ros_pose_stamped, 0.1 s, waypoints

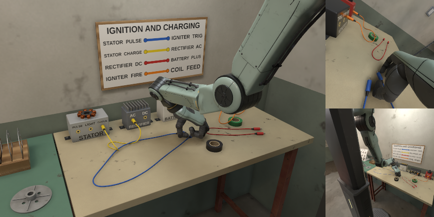R 529 -68 -3, 3 -5 -100, -48 -87 3, 15, tips 22 33 128, 23 81 130, 8 53 90, -13 48 79. Base. Camera -225 502 562, 79 -45 -42, -49 -87 1
pose: {position: {x: 0.5293, y: -0.0681, z: -0.0027}, orientation: {x: 0.968, y: -0.249, z: 0.020, w: 0.019}}
gripper: {position: 0.0146}
thumb: {thumb_x: 0.0220, thumb_y: 0.0329, thumb_z: 0.1283}
index: {index_x: 0.0230, index_y: 0.0805, index_z: 0.1302}
middle: {middle_x: 0.0078, middle_y: 0.0528, middle_z: 0.0896}
ring: {ring_x: -0.0132, ring_y: 0.0483, ring_z: 0.0794}
base: {forward: 0.0000, left: 0.0000, turn_left: 0.000}

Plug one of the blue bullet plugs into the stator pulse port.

pose: {position: {x: 0.5296, y: -0.0690, z: -0.0032}, orientation: {x: 0.968, y: -0.249, z: 0.019, w: 0.019}}
gripper: {position: 0.0093}
thumb: {thumb_x: 0.0220, thumb_y: 0.0369, thumb_z: 0.1283}
index: {index_x: 0.0229, index_y: 0.0755, index_z: 0.1302}
middle: {middle_x: 0.0077, middle_y: 0.0529, middle_z: 0.0898}
ring: {ring_x: -0.0132, ring_y: 0.0483, ring_z: 0.0795}
base: {forward: -0.0002, left: 0.0000, turn_left: -0.001}
